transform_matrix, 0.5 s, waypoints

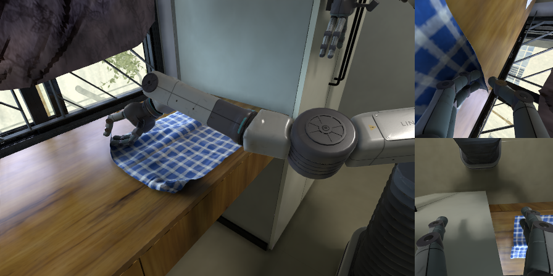R 490 22 1088, 0 0 -100, 0 100 0, 126, tips 0 -75 146, 12 74 147, -12 74 147. L 916 573 886, 67 49 -56, 36 44 82, 13, tips 0 16 147, 12 -14 148, -12 -14 148. Camera 310 869 1250, 54 -66 -53, -78 -62 -2
right matrix: -1.000 0.000 -0.003 0.490 0.000 1.000 -0.003 0.022 0.003 -0.003 -1.000 1.088; gripper: 0.126; thumb: 0.000 -0.075 0.146; index: 0.012 0.074 0.147; middle: -0.012 0.074 0.147
left matrix: -0.648 0.360 0.672 0.916 0.752 0.440 0.490 0.573 -0.119 0.823 -0.556 0.886; gripper: 0.013; thumb: 0.000 0.016 0.147; index: 0.012 -0.014 0.148; middle: -0.012 -0.014 0.148

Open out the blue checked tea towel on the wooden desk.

right matrix: -1.000 0.000 -0.002 0.490 0.000 1.000 -0.002 0.021 0.002 -0.002 -1.000 1.088
left matrix: -0.646 0.360 0.673 0.906 0.754 0.439 0.489 0.566 -0.120 0.823 -0.555 0.948; gripper: 0.070; thumb: 0.000 0.044 0.145; index: 0.012 -0.043 0.146; middle: -0.012 -0.043 0.146
